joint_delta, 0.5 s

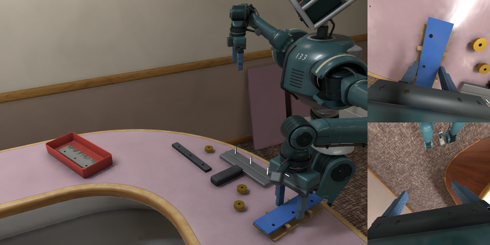R joints 128 52 -94 126 -56 97 -104, 304 -178 177, 0 0 -100, 0 100 0, 110. L joints 78 99 -75 97 -89 94 29, 319 575 33, -1 2 -100, 52 -85 -3, 51. Torso joints 472. Base. Camera 584 1175 590, -2 -89 -45, -100 5 -5

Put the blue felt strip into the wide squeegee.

L503499508499501511500494
